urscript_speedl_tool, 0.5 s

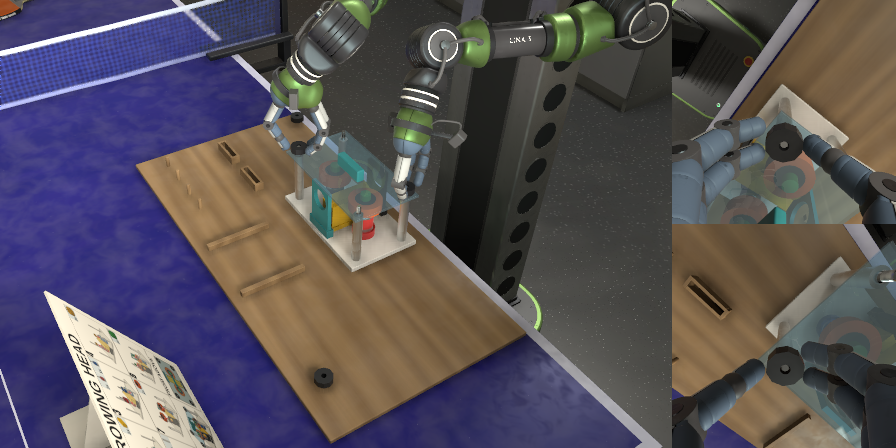R -53 755 1075, 1 100 0, 100 -1 -9, 28, tips 0 -24 144, 12 22 145, -12 22 146. L 139 755 960, 1 100 1, -40 1 -91, 29, tips 0 23 145, 12 -23 146, -12 -22 146. Base. Camera 901, 1 66 75, 100 -2 0

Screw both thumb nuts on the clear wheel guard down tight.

speedl(in_tool([-0.002, 0.001, -0.001, 0.00, 0.00, -1.66]), a=5) # right
rq_move(204) # right
set_thumb([0.000, 0.004, 0.003]) # right
set_index([0.000, -0.004, 0.002]) # right
set_middle([0.000, -0.006, 0.002]) # right
speedl(in_tool([0.003, -0.002, 0.000, 0.00, -0.01, -1.72]), a=5) # left
rq_move(204) # left
set_thumb([0.000, 0.000, 0.003]) # left
set_index([0.000, 0.007, 0.002]) # left
set_middle([0.000, 0.004, 0.002]) # left
set_base([0.000, 0.000, 0.000])
